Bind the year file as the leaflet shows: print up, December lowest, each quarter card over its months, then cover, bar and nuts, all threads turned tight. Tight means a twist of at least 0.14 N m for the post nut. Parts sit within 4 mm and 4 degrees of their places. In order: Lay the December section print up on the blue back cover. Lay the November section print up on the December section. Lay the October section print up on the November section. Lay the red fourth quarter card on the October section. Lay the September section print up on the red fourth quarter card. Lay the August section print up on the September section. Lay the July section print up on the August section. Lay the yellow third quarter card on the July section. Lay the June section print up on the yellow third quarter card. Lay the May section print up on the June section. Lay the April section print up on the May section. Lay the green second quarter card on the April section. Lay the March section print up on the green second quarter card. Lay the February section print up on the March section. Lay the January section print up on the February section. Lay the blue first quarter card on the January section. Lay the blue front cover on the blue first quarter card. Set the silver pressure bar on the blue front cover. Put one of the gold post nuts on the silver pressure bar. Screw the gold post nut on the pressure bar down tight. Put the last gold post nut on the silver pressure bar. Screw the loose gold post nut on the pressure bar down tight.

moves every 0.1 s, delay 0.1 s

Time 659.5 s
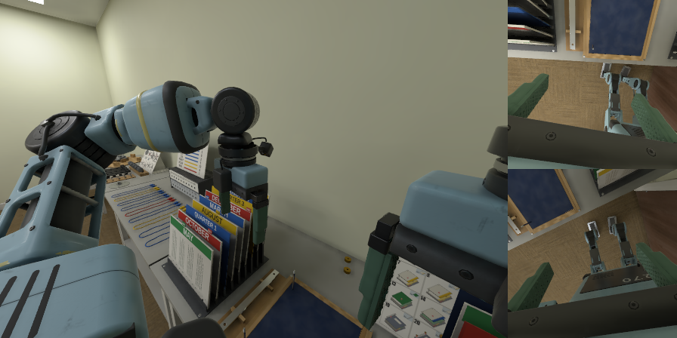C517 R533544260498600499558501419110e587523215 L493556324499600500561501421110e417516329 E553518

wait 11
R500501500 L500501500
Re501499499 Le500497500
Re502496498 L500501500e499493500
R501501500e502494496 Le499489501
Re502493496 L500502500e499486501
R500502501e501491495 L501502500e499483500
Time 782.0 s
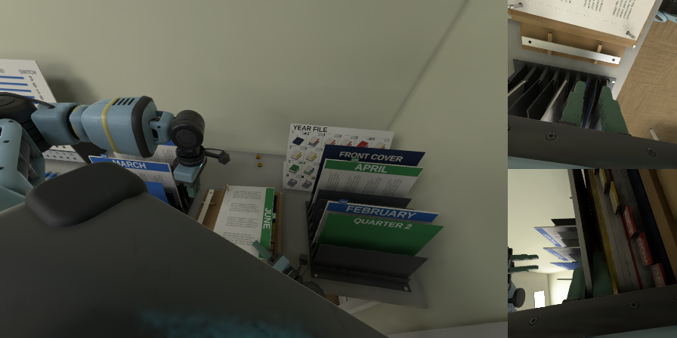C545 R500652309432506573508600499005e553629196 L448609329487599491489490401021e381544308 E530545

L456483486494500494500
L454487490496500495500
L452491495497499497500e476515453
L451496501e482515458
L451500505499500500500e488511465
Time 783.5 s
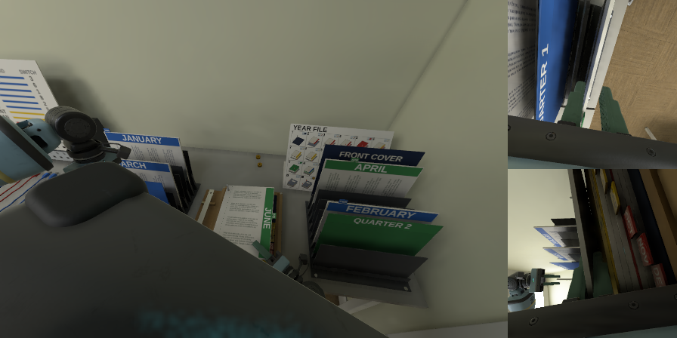C545 R500653309432506573508600499005e553629196 L395608325498598483488483402021e362552266 E530545

hold
hold
hold
R499501500
hold
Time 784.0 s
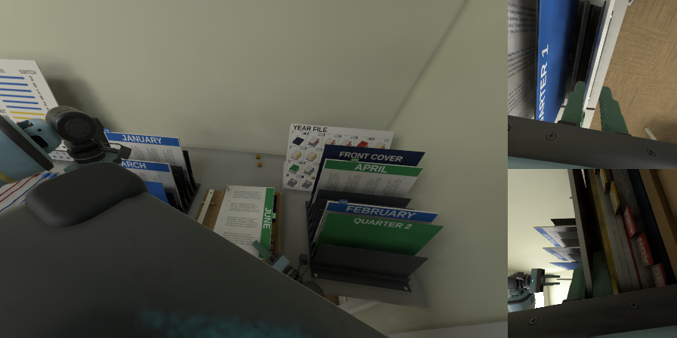C545 R500653309432506573508600499005e553629196 L395608325498598483489483402021e362552267 E530545

hold
R500500500500500500500
hold
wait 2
R500500500
hold
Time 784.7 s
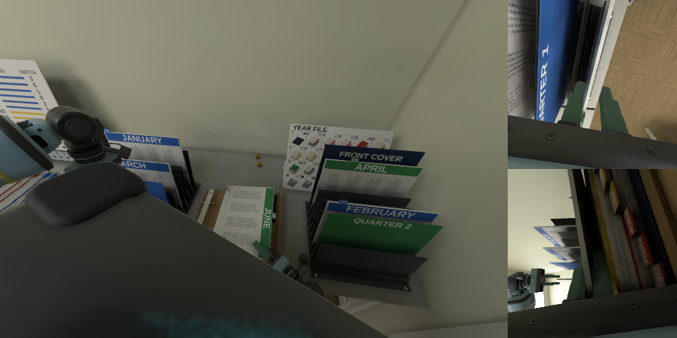C545 R500653309432507573508600499005e553629196 L395608325498598483488483402021e362552267 E530545

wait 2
R500500500500500500510 L500502500
R500500500500500500509 L500508499
L500516497
L499525496
L499529496e500502498
L500526496e500502499
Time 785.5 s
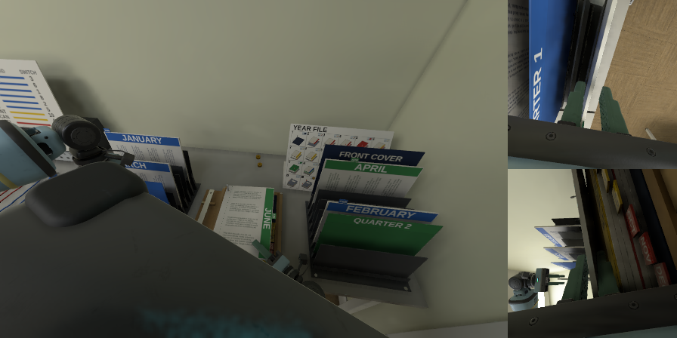C545 R500652309432506573508600499013e553629196 L395617324498598483489482402021e361552266 E530545

L500519497500500499479e500502499
L500510498
L500504500
hold
R501502499 L500500501
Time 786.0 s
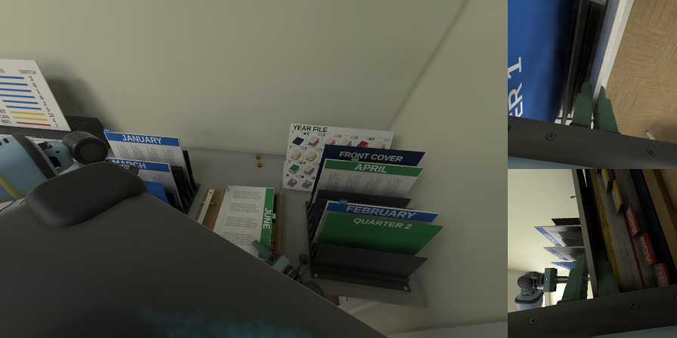C545 R500652309432506573508600499013e553629196 L394623322498598482488482402005e361552266 E530545

R502502493501500500500 L500493501
R504503485 L502485502
R506504476 L513476502
R508503470500500499504 L526470502
R508501469499500500500 L539466501e504500520
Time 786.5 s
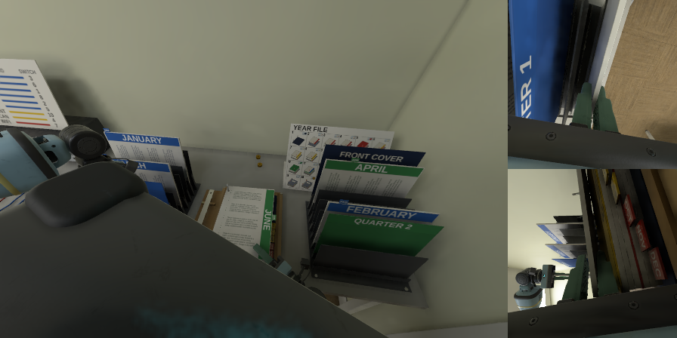C545 R501651303432505573507600500013e554629187 L398616323498598482488482402005e362551268 E530545

R508497471499499501515 L549465500e507501529
R508482480502499500500 L554467498
R509472487505500497500 L557471497
R509467500510500491500 L560479495
R510473508513500486500 L563487494
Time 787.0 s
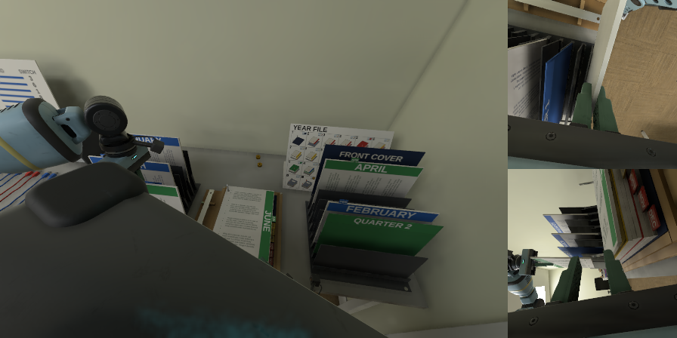C545 R505643292432503573511599505031e561628178 L426599323498598483489483402005e368548288 E530545

R511475513515500483500 L564494492
R511476513515501482500 L564498491
R511476513514501482500 L564500491e544485552
R511476512514500483500 L563500492500501500500e551484549
R511475512514500483500 L558499497501506502500e557485545
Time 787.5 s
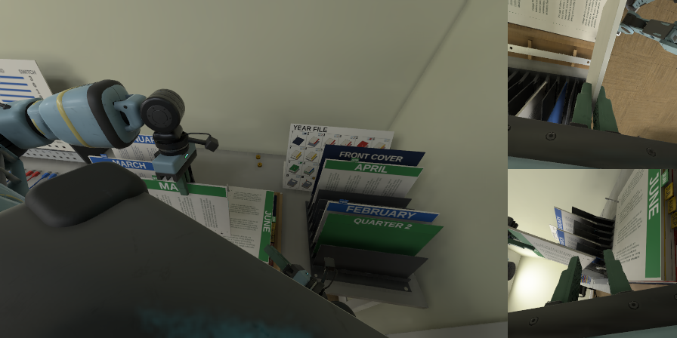C545 R511629299434505575542586530031e568627183 L460596319498599483489483402005e390540317 E530545

R511475513514500482500 L552498504501511504500e560487539
R510475513512498482500 L542496514504518506500e557488531
R509471513511496481500 L532494520505523508500e553488523
R508470512509494480500 L527494522505524509500e550490517
R507467513506492478500 L526494522505524510500e547490512
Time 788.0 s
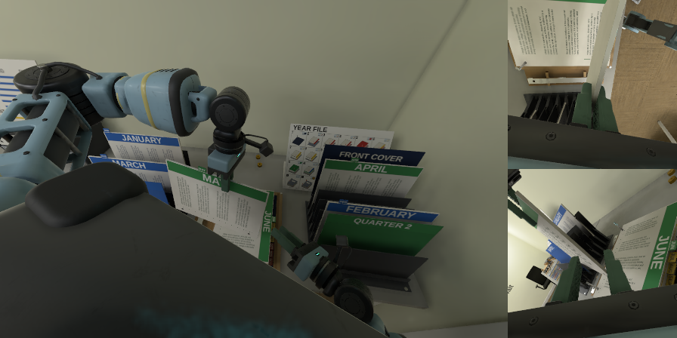C545 R516614306434510574565557550031e575626194 L483594325482598491462485409005e420534332 E530545

R506466513502489478500 L524494521505522509500e543491508
R504466512499487478500 L521495518504519508500e536493505
R503468510497486478500 L515497513502514506500e525496503
R503468510497487478500 L509497508502508503500
R500473510496488481500 L504498504
